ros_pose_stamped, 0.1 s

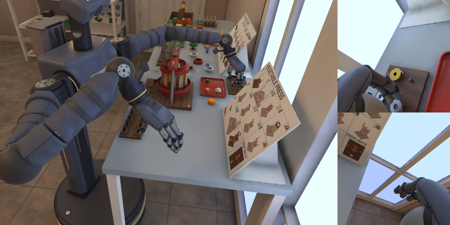R 479 -247 202, 0 0 -100, 100 0 0, 96, tips 15 -12 123, 21 106 124, 4 106 125, -13 107 122, -28 104 102. L 594 506 35, 0 -1 -100, -90 43 0, 16, tips 15 -30 124, 24 -59 125, 6 -62 126, -10 -40 60, -21 -40 54. Base. Camera 684 -750 689, -28 76 -59, 93 37 4
right_pose: {position: {x: 0.4787, y: -0.2474, z: 0.2024}, orientation: {x: -0.708, y: -0.707, z: 0.001, w: 0.000}}
right_gripper: {position: 0.0960}
right_thumb: {thumb_x: 0.0149, thumb_y: -0.0120, thumb_z: 0.1231}
right_index: {index_x: 0.0211, index_y: 0.1056, index_z: 0.1242}
right_middle: {middle_x: 0.0039, middle_y: 0.1063, middle_z: 0.1253}
right_ring: {ring_x: -0.0125, ring_y: 0.1067, ring_z: 0.1216}
right_little: {little_x: -0.0281, little_y: 0.1044, little_z: 0.1022}
left_pose: {position: {x: 0.5944, y: 0.5061, z: 0.0346}, orientation: {x: 0.533, y: -0.846, z: 0.002, w: 0.002}}
left_gripper: {position: 0.0158}
left_thumb: {thumb_x: 0.0154, thumb_y: -0.0298, thumb_z: 0.1244}
left_index: {index_x: 0.0240, index_y: -0.0593, index_z: 0.1253}
left_middle: {middle_x: 0.0059, middle_y: -0.0619, middle_z: 0.1260}
left_ring: {ring_x: -0.0097, ring_y: -0.0400, ring_z: 0.0598}
left_little: {little_x: -0.0212, little_y: -0.0400, little_z: 0.0543}
base: {forward: 0.0000, left: 0.0000, turn_left: 0.000}

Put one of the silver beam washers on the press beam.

right_pose: {position: {x: 0.4782, y: -0.2478, z: 0.2027}, orientation: {x: -0.708, y: -0.707, z: 0.000, w: 0.000}}
left_pose: {position: {x: 0.5804, y: 0.4875, z: 0.0687}, orientation: {x: 0.511, y: -0.860, z: 0.003, w: 0.003}}
left_gripper: {position: 0.0009}
left_thumb: {thumb_x: 0.0158, thumb_y: -0.0376, thumb_z: 0.1223}
left_index: {index_x: 0.0234, index_y: -0.0569, index_z: 0.1245}
left_middle: {middle_x: 0.0059, middle_y: -0.0569, middle_z: 0.1240}
left_ring: {ring_x: -0.0097, ring_y: -0.0410, ring_z: 0.0580}
left_little: {little_x: -0.0211, little_y: -0.0410, little_z: 0.0524}
base: {forward: 0.0000, left: 0.0000, turn_left: -0.001}
